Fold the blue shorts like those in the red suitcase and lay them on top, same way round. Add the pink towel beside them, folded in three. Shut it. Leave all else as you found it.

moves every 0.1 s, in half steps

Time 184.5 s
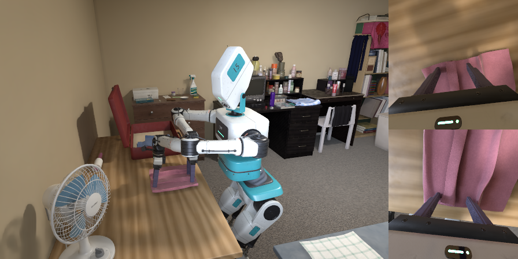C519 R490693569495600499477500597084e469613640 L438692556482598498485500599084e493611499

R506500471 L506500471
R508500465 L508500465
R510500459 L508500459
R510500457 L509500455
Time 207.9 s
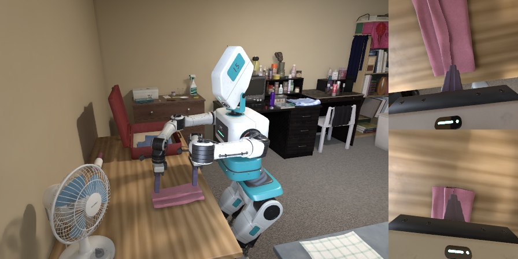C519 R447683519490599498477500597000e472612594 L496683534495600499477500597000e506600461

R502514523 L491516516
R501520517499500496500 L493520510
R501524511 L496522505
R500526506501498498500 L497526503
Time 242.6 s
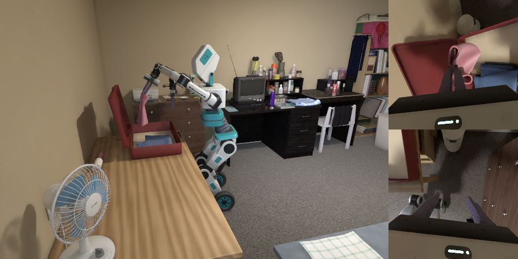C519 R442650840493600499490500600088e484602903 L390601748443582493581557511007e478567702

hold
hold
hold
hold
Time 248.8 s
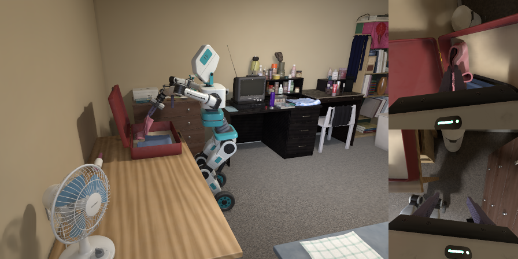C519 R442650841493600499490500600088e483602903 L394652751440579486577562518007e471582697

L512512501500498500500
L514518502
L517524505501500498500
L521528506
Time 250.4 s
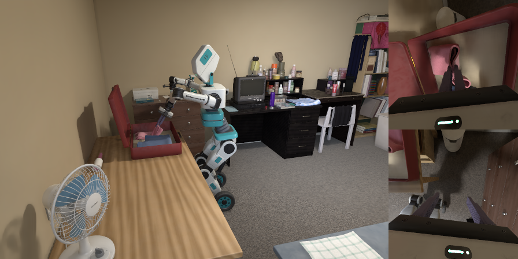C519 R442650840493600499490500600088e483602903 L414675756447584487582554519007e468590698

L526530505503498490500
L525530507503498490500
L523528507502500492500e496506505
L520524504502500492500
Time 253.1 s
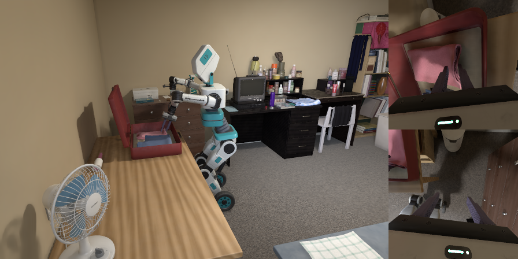C519 R442650841493600499490500600088e483602903 L426687759459591490588542521030e466595698

hold
hold
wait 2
L504490501
L510478501499500502500
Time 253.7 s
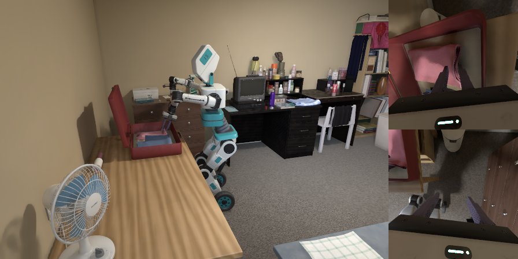C519 R442650840493600499490500600088e483602903 L427686759459591490588542521030e467594698

L516464502
L518450503
L512442501501500498500
L501442496e516464488
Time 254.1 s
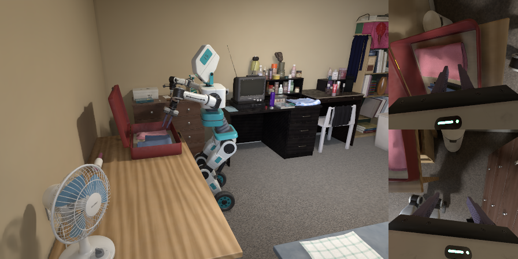C519 R442650841493600499490500600088e483602903 L430674759459591491588542521030e469589696

L492442491501500496500
L486442490
L484442489499500496500
L482442491499500496500
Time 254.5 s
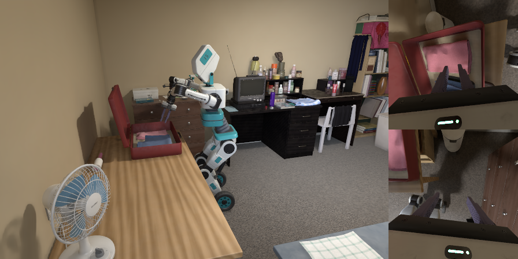C519 R442650840493600499490500600088e483602903 L427661757462592491590539521030e472583693

L482444491501500496500
L480444488501500496500
L475446485
L470450483501500498500e511482497
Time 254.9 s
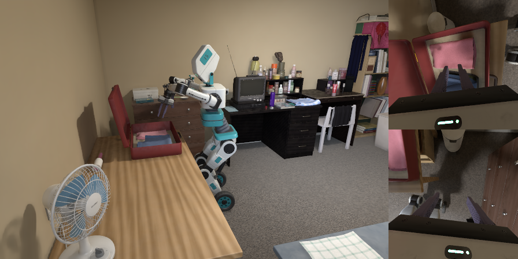C519 R442650841493600499490500600088e483602903 L422649754464593492591537521030e475580691

L468452480501500498500
L468452480
L468452480501500498500
L468454480
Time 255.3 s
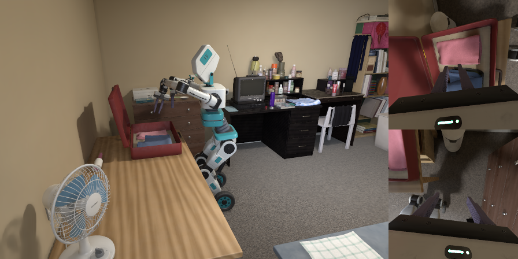C519 R442650841493600499490500600088e483602903 L415638750466594493591535521030e477577691

L471460484
L479470488500500500500
L488484492
L495494496
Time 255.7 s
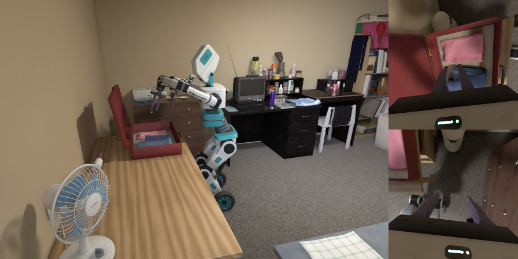C519 R442650840493600499490500600088e483602903 L411633747466594493592534521030e477576691

hold
hold
L497492497496502501540
L492484491493508502540
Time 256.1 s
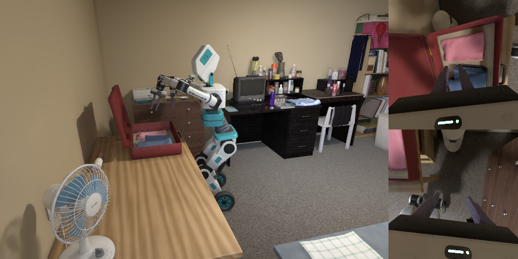C519 R442650840493600499490500600088e483602903 L410631747466593491592535519030e477576692

L487474486491514504540
L483464480488516507540e511482499
L479456477485520510540e513478498
L476450474483526510524e514482496
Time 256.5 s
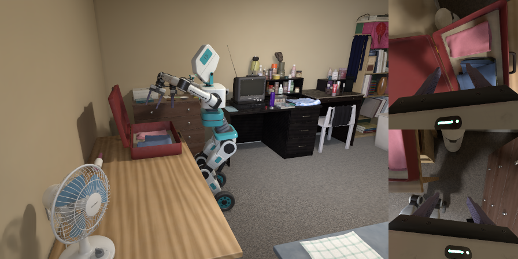C519 R442650841493600499490500600088e483602903 L406623742459590487591542501086e479572692

L475446470481526509500
L473444469480526511500
L475444472480526511500
L475444472480526511500
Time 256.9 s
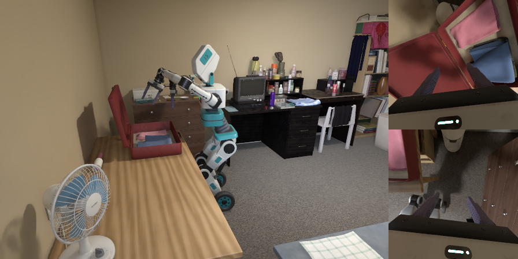C519 R442650841493600499490500600088e483602903 L401610736449585484585547476086e481569690

L473444471482526512500
L472446473482526512500
L470446473480526511500e517486492
L469450470478526510500
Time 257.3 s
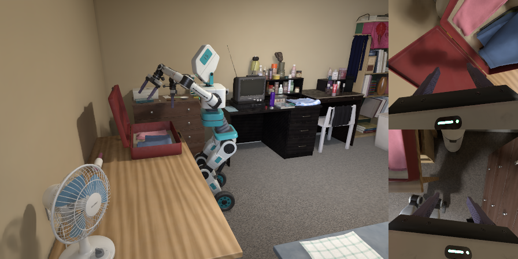C519 R442650841493600499490500600088e483602903 L394598729439578483574548453086e484567688

L465454469476524510500
L459458468476522512500
L454464466476522512500
L452468463474522509500
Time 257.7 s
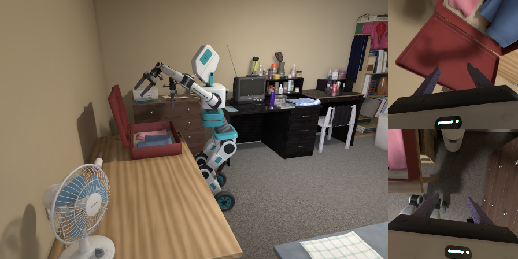C519 R442650841493600499490500600088e483602903 L385589722431569481560542432086e485566688

L448470464473520509500
L446472464472518511500
L446472464472518511500
L446472462474520511500e498502501
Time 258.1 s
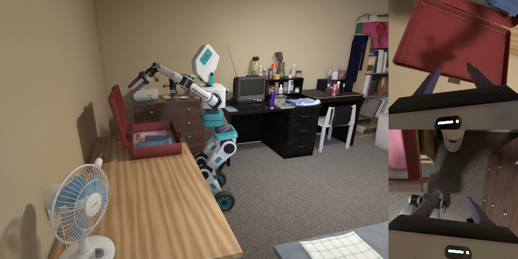C519 R442650840493600499490500600088e483602903 L373583714423560478547529416086e484568689

L448472464474520511500
L448470464472518511500
L445472466472518511500
L447474466474520511500
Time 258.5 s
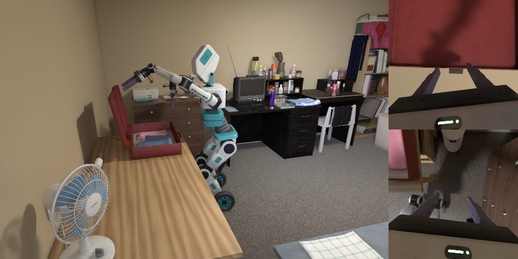C519 R442650841493600499490500600088e483602903 L361577705416550478532513406086e482569690

L454476470476518510500
L463480475481512509500
L471484484486510506500
L481488486491508504500
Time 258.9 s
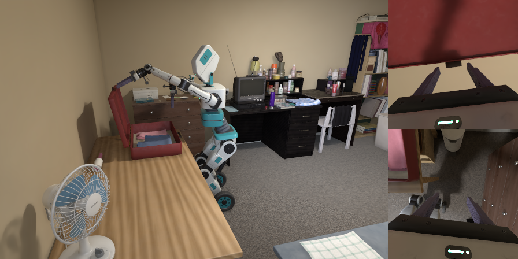C519 R442650841493600499490500600088e483602903 L354573700412543481522501402086e479572691

L490494491495504503500
hold
L500500500
hold
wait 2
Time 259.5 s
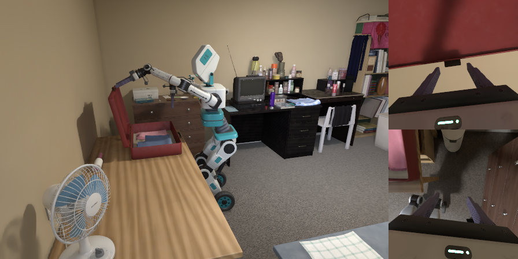C519 R442650840493600499490500600088e483602903 L353573700411542481521500402086e479573691

L494502498500500500492
L486506498
L480512498
L474514497
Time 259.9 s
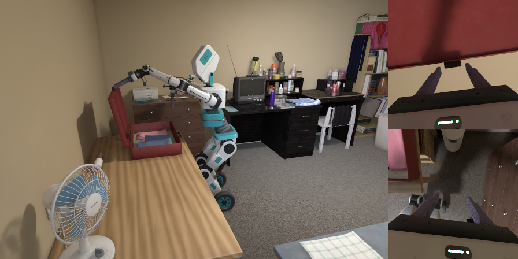C519 R442650841493600499490500600088e483602903 L350574699411542481521500402078e477574693

L473512494500498500500
L474512495
L478508496
L485508496
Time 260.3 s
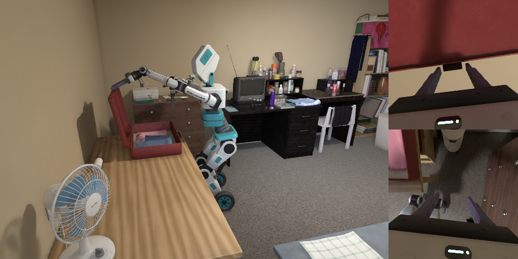C519 R442650841493600499490500600088e483602903 L344577698412542480522500402078e473577700

hold
L498500499
hold
hold
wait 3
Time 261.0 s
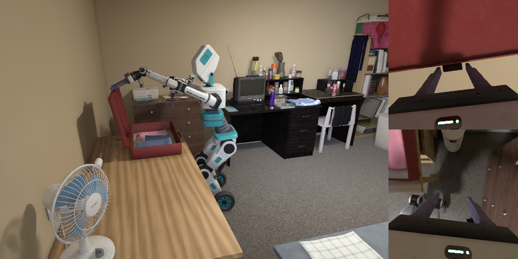C519 R442650840493600499490500600088e483602903 L344577698411542480522500402078e472577701

L499498502
hold
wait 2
L500500500500500500493
hold
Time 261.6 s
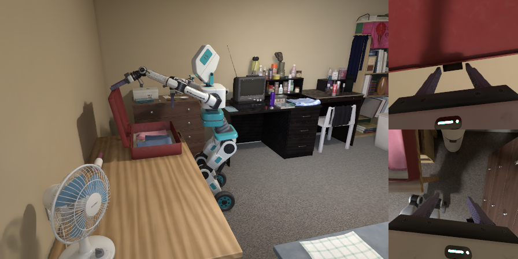C519 R442650840493600499490500600088e483602903 L344577698411542480522500402078e472577701

hold
L500500500500500500493
L500500500500500500493
L500500500500500500493
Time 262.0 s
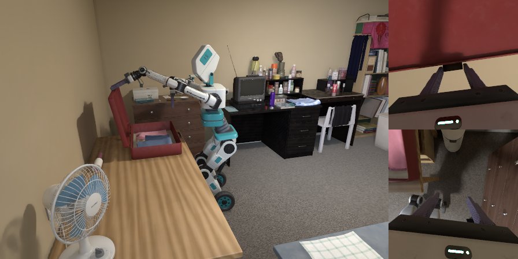C519 R442650841493600499490500600088e483602903 L344577698411542480522500402064e472577701

L500500500500500500493
L501500498500500500493
hold
L501500498500500500493
L501500498500500500504
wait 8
L506498500501500498500
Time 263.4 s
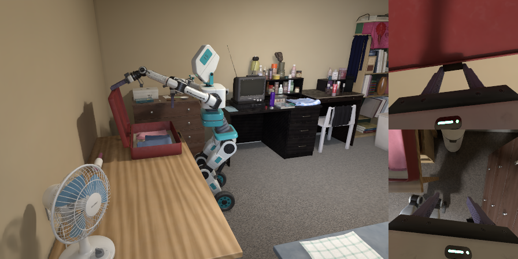C519 R442650841493600499490500600088e483602903 L344577698411542480522500402060e472577701

L513498499501500496500
L521496500502502494500
L529496502502502492500
L537494502503502490500
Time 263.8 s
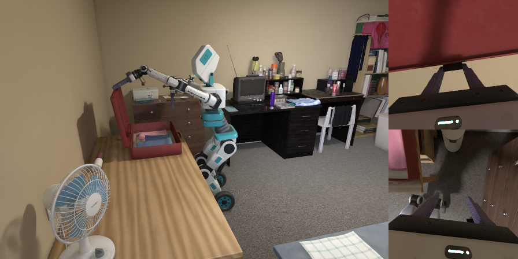C519 R442650841493600499490500600088e483602903 L348576699413546480522500403060e474575699

L541494503503502488500e521478479
L543494504503504488500
L545494504503502488500
L545496504501502488500
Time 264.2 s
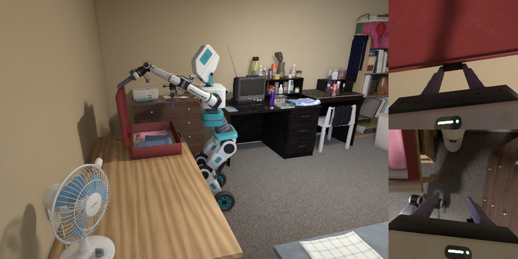C519 R442650841493600499490500600088e483602903 L357575701417553482521500402060e478571694

L545496502503500488500
L545496502503500488500
L545498502503500488500
L545498502503500488500
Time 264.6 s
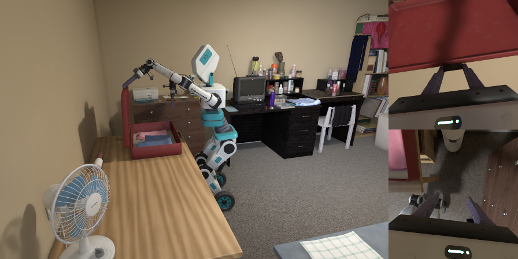C519 R442650841493600499490500600088e483602903 L366575703421559483521500402060e482569691

L545498502503500488500
L545498502503500490500e521486483
L547500503503500490500e522486481
L548500501503500490500e520490483
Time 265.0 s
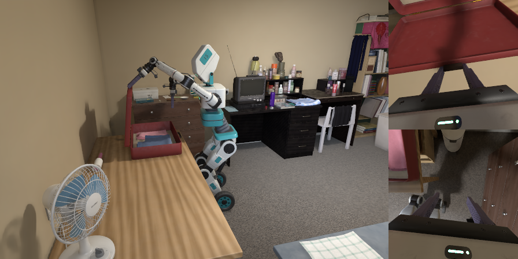C519 R442650841493600499490500600088e483602903 L375575705426565484521500402060e485566687

L546500501503500490500
L546502501503498490500
L546502501503498490500
L540502499502498492500
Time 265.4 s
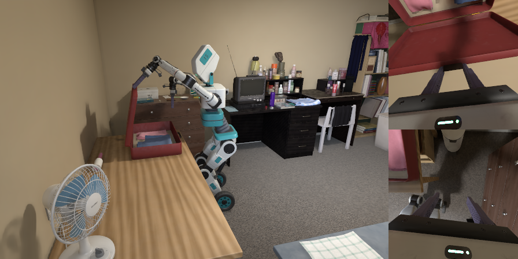C519 R442650841493600499490500600088e483602903 L384577707430570485521500402060e489565684

L534500499504498495500
L528500498504498495500
L520498495
L512496493503498497500
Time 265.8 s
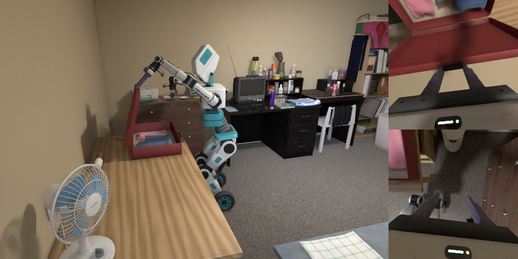C519 R442650841493600499490500600088e483602903 L388578708432571485521500402060e490565682

L509494492
hold
hold
L512494495502496501500
L520498497502494499500
